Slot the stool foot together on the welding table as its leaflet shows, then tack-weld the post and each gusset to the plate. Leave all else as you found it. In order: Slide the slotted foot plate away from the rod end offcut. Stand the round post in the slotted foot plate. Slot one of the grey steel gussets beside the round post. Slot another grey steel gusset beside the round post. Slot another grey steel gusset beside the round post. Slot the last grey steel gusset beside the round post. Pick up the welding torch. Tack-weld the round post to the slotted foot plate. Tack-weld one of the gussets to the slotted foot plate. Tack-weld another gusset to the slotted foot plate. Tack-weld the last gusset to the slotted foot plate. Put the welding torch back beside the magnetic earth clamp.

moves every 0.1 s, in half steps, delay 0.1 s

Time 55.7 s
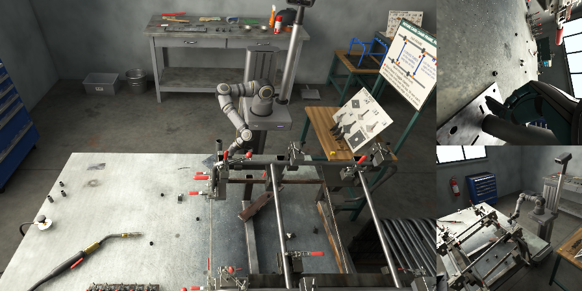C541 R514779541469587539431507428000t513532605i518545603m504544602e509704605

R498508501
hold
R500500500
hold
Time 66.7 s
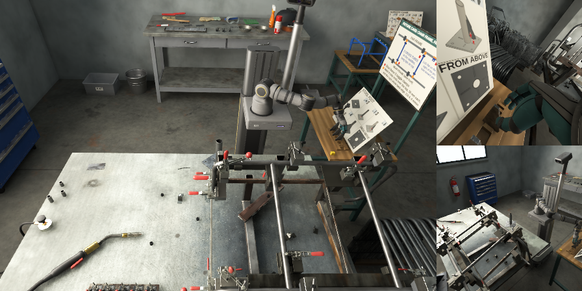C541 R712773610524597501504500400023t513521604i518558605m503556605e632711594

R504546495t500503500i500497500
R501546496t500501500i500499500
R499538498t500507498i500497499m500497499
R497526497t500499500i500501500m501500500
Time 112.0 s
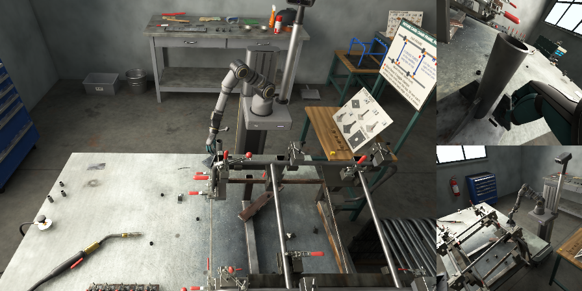C541 R496780557522596485435503424000t513532605i517546604m504544602e529663596

R500500500
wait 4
R502500501
hold
hold
hold
R506504500495492494500
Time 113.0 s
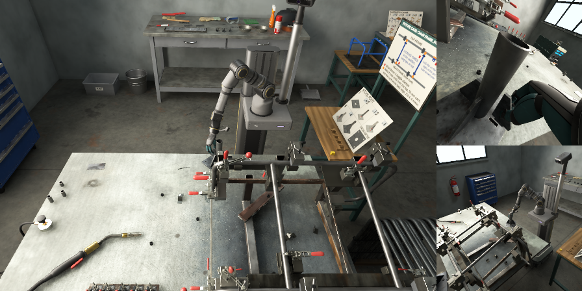C541 R497781558522596485435503424000t513532605i517546604m504544602e529663596

R511508497493484489500
R511508497495484490500
R507506498
hold
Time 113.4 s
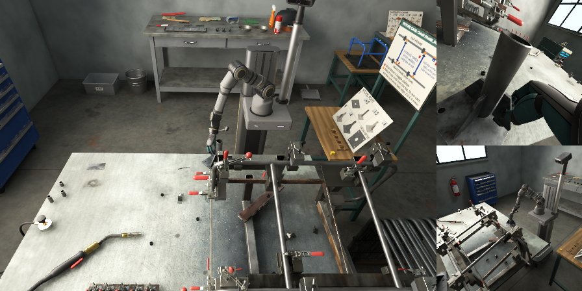C541 R498782557527595484440504420000t513532605i517546604m504544602e527665597

hold
R500500500
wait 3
R499498498498500499500
hold
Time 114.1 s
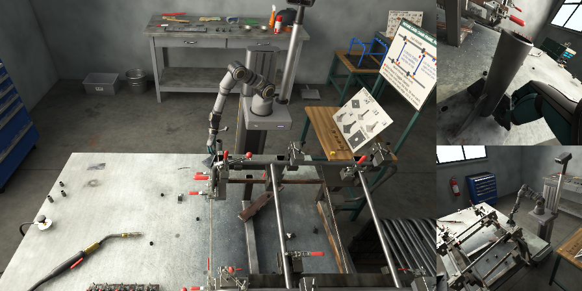C541 R498782557528595484442504419000t513532605i517546604m504544602e526665597

R499500498
hold
hold
R501500498
hold
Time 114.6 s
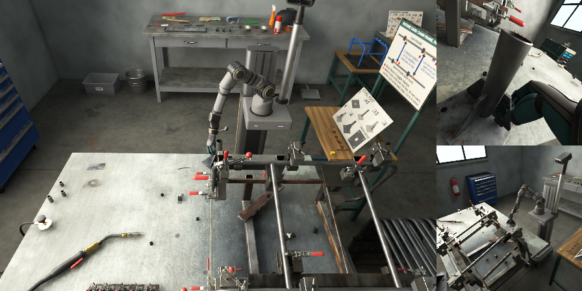C541 R498782557529594484442503419000t513532605i517546604m504544602e526666597

hold
R501500498502500501500
hold
R501502498501502502500
R500504500
R500506500
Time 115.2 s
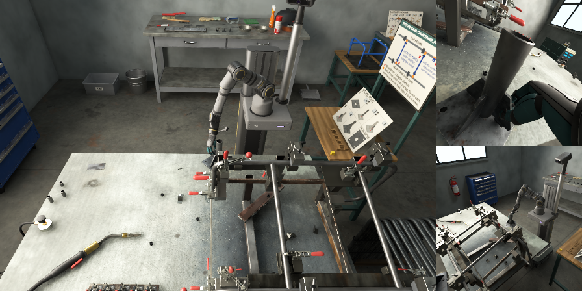C541 R498783557528595484441504419000t513532605i517546604m504544602e526666596

R500508500500500500500
R500510500
R501510498
R501508498
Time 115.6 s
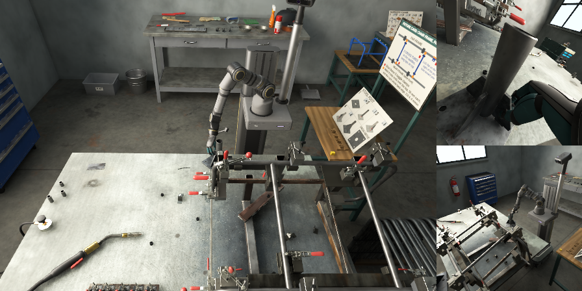C541 R498784557528595484441503419000t513532605i517546604m504544602e525667596

hold
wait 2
Rt501507498i500497499m500498500
Rt499500500i500500501m500499500
Rt500499500i500501500m500501500
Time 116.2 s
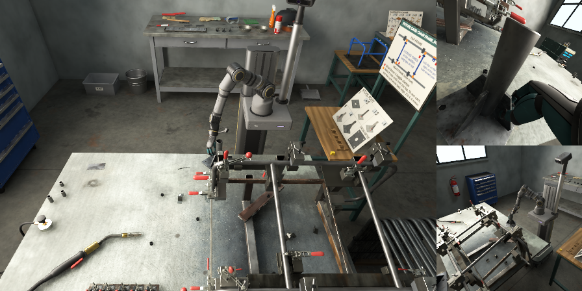C541 R498785557528595484441503419000t513532605i517546605m504544602e525667596

Rt500498500i500502500m500502500
Ri500502499m500503499
Rt500498500i500503500m500503500
Rt500491499i500509500m500510501
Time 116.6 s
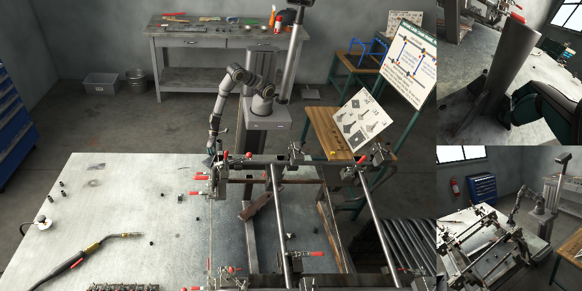C541 R498785557528595484441503419005t513530605i517548605m504546602e525668596

Rt500489500i500511501m500513503
Rm500510503
Rm500506502
Ri501502500
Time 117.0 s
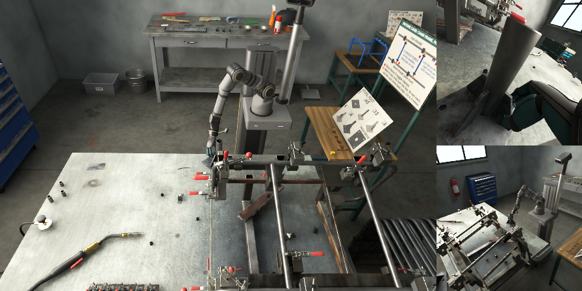C541 R498785557528595484441503419024t513521605i517558605m504557604e525668596

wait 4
R500498500
hold
hold
R494484506
R480458519
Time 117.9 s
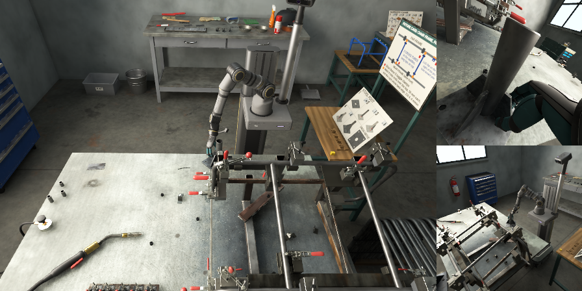C541 R498784557528595484441503419028t513519605i518559605m504559605e525667596

R470418530
R464380535
R470352530
R479336521
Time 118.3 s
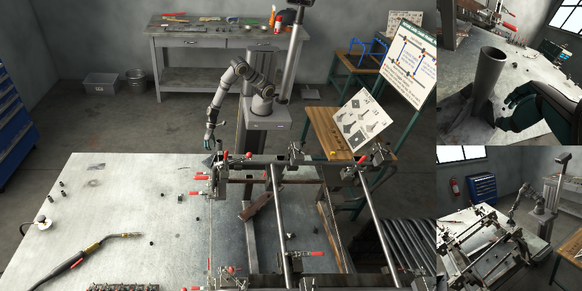C541 R493771562527595484441503419028t513519605i518560605m504559605e529660600

R496332501501498498500
R515338479502492501500
R542368446502484501500
R569414410503474503500
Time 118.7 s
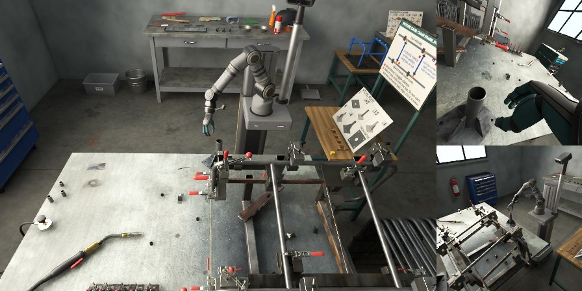C541 R493744561527595485443503418029t513519605i518560605m504559605e545647607

R595456383503466503500
R611482371503462505500
R623490372500462506500
R631494379500462506500
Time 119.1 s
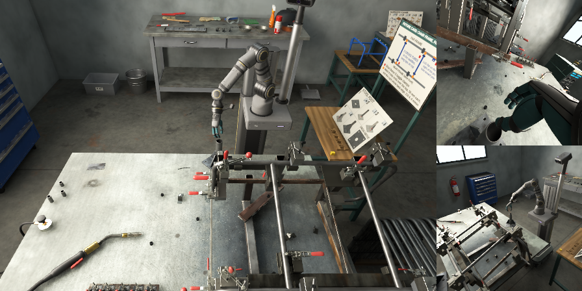C541 R508736543527596492459504409029t513519605i518560605m504559605e554643607

R639494388500462506500
R645494396501462504500
R650494406499462504500
R655494416498462506500
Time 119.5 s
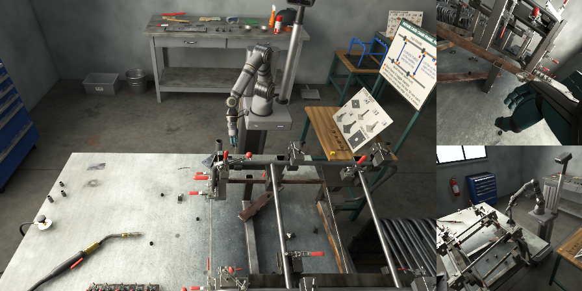C541 R533735523525597498482503402029t513519605i518560605m504559605e559643602

R661494426498462506500
R664494435498464506500
R668494445498464506500
R669494453499464504500
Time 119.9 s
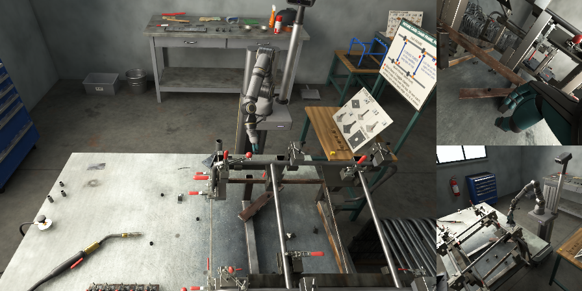C541 R560735512521598503503502400029t513519605i518560605m504559605e564644598

R672494465499464504500
R673494474497466503500
R676496485496466505500
R675494495496466505500
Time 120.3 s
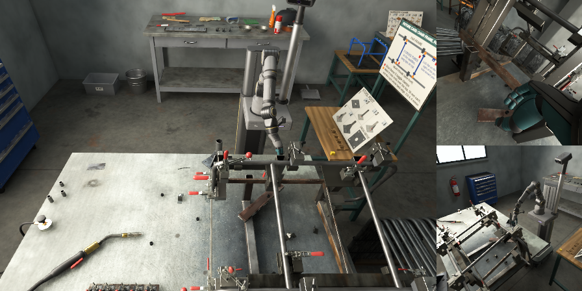C541 R584734507518598506520502402029t513519605i518560605m504559605e568644595

R676494506496466505500
R676494514497466503500
R675494524497468503500
R672496534497468503500
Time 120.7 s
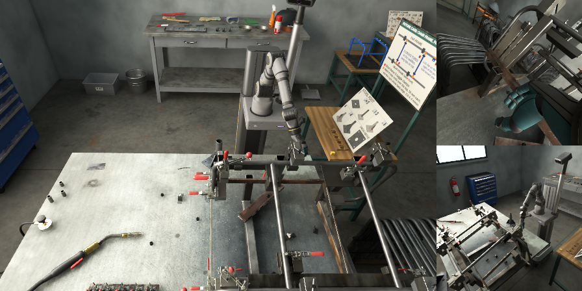C541 R613733508514599507539501408029t513519605i518560605m504559605e575646592

R671494544497468503500
R668494553497468503500
R663494562497470503500
R658496571497470503500
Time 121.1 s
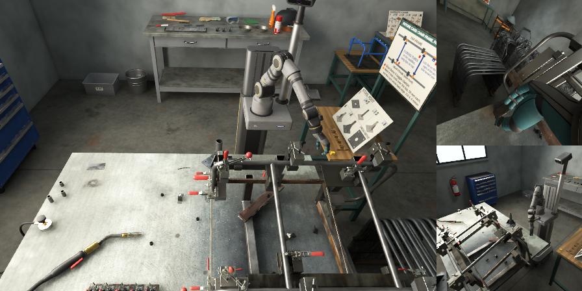C541 R641733515510599508555501416029t513519605i518560605m504559605e585647591

R656496579496470501500
R654496585496470501500
R638494582496472501500
R612496570498478501500
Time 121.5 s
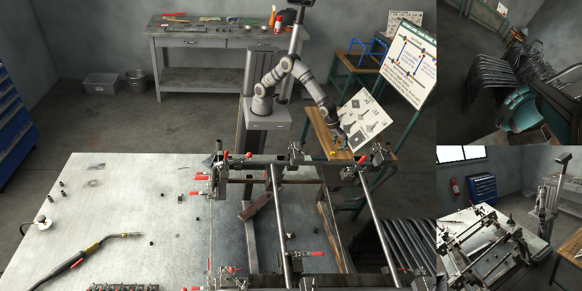C541 R667732528507600507568500427029t513519605i518560605m504559605e595650593

R579496549498484501500
R542498527
hold
hold
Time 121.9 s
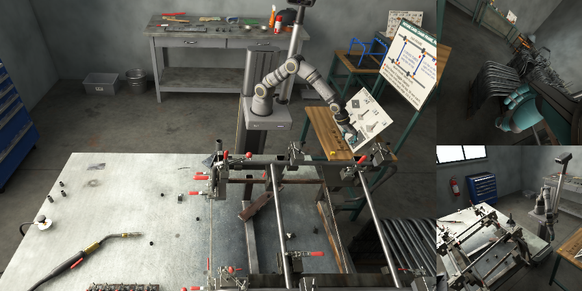C541 R680732535505600506574500433029t513519605i518560605m504559605e602652595

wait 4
R496498499
R495498496
hold
hold
